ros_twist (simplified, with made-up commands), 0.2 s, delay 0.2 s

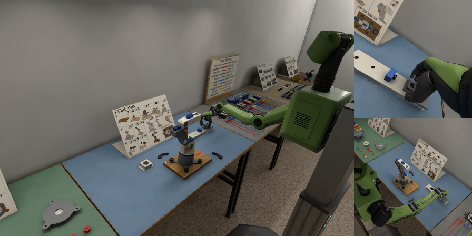R 707 -91 51, 0 2 -100, 99 12 0, 42, tips 15 18 124, 24 75 125, 6 75 125, -10 40 66. Base. Camera -228 967 826, 68 -57 -46, -62 -79 6

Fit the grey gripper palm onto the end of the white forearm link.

twist: {linear: {x: 0.000, y: 0.000, z: 0.000}, angular: {x: 0.00, y: 0.00, z: 0.00}}
gripper: {position: 0.030}
thumb: {thumb_x: 0.000, thumb_y: 0.007, thumb_z: 0.000}
index: {index_x: 0.000, index_y: -0.009, index_z: 0.000}
middle: {middle_x: 0.000, middle_y: -0.011, middle_z: 0.000}
ring: {ring_x: 0.000, ring_y: 0.000, ring_z: 0.000}
cmd_vel: {linear: {x: 0.000, y: 0.000}, angular: {z: 0.00}}
